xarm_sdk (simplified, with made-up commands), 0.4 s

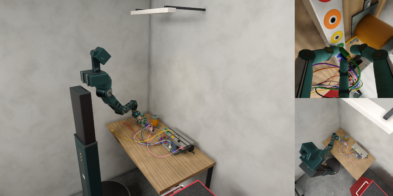R 589 116 916, 44 -57 -69, 43 -54 72, 28, tips 0 -20 152, 20 12 153, -20 12 153. Base. Camera -559 -1319 1940, 59 71 -37, 77 -64 2
arm.set_servo_cartesian([589.0, 116.4, 916.4, 133.7, 0.3, 37.8])
arm.set_gripper_position(159)
arm.move_thumb(0.0, -20.2, 151.9)
arm.move_index(20.0, 11.5, 152.9)
arm.move_middle(-20.0, 11.5, 152.8)
base.move(0.0, 0.0, 0.0)

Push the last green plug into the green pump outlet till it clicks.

arm.set_servo_cartesian([590.9, 115.2, 925.4, 133.7, 0.3, 37.3])
arm.set_gripper_position(155)
arm.move_thumb(0.0, -22.1, 152.7)
arm.move_index(19.4, 10.9, 152.9)
arm.move_middle(-19.7, 11.1, 152.7)
